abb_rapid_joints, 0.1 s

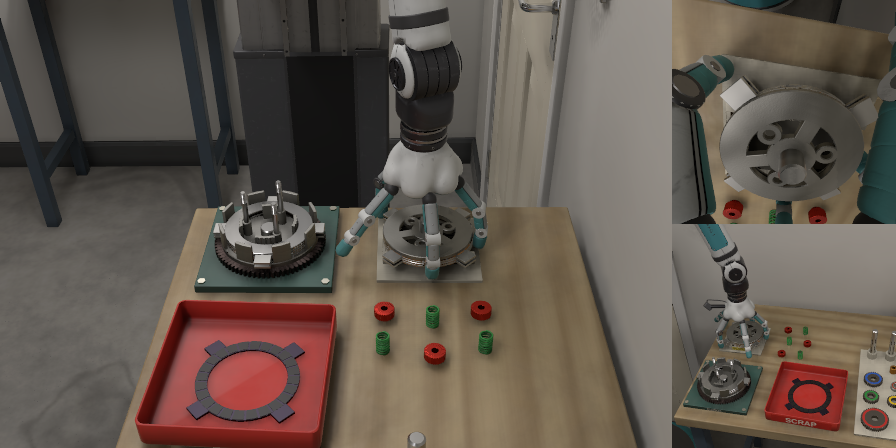R joints -26 47 114 0 19 -19, 469 201 875, 0 0 -100, 70 71 0, 139, tips 0 -77 147, 112 -37 129, 46 63 147, -45 62 147, -113 -36 129. Torso joints 816. Base. Camera 1372 173 1562, -80 -8 -59, -7 100 -5
MoveAbsJ [-26.0,46.8,113.9,0.1,19.5,-19.4], vmax, fine, tool0;
g_MoveTo 138.9;
Set_thumb [0.0,-77.3,146.7];
Set_index [112.3,-36.8,129.4];
Set_middle [45.9,63.0,147.0];
Set_ring [-45.4,62.3,146.8];
Set_little [-112.5,-36.4,129.3];
Set_torso [815.7];
Set_base [0.0,0.0,0.0];

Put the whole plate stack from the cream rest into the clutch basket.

g_MoveTo 139.3;
Set_thumb [0.0,-73.3,146.7];
Set_index [112.5,-36.9,129.1];
Set_middle [47.4,64.9,147.1];
Set_ring [-46.5,63.6,146.8];
Set_little [-112.3,-36.5,129.6];
